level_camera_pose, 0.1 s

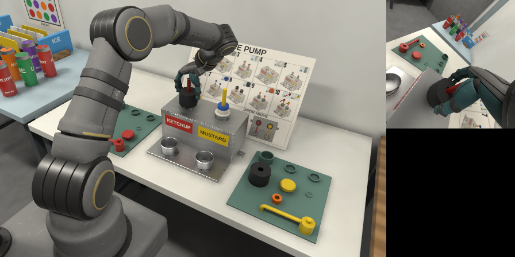R -4 454 789, 1 100 0, -75 1 66, 62, tips 13 2 105, 20 77 105, 5 76 105. Base. Camera 616, 1 60 80, 100 -2 0
R499613447501600500425501566062t500500500i500500500m500500500 B500500500

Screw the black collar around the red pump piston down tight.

R499614447500600500410500543063m500499500
